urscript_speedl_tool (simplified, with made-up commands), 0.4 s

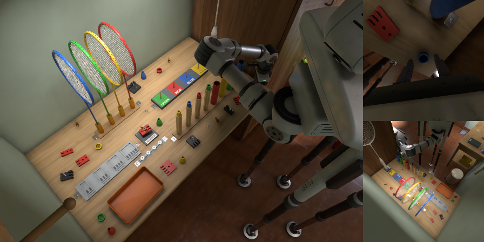R 392 1056 858, 0 100 0, -1 0 100, 52. Base. Camera 1092, 0 85 52, 100 0 0

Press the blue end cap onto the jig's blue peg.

speedl(in_tool([-0.003, 0.000, 0.041, 0.00, 0.00, 0.00]), a=5)
rq_move(134)
set_base([0.000, 0.000, 0.000])
